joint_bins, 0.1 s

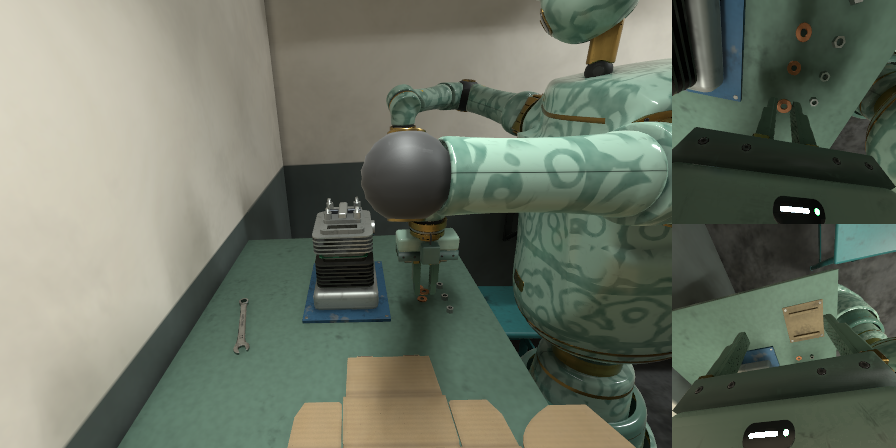R joints 122 68 -106 126 -115 109 -77, 398 -296 181, 0 0 -100, -99 -16 0, 104. L joints 106 20 -111 124 -120 84 -1, 345 52 59, 0 0 -100, -99 -16 0, 20. Torso joints 282. Base. Camera 380 678 458, 20 -90 -38, -98 -19 -6

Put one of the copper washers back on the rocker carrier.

128 128 128 128 128 128 128 241 137 129 136 125 140 134 119 0 128 128 128 128
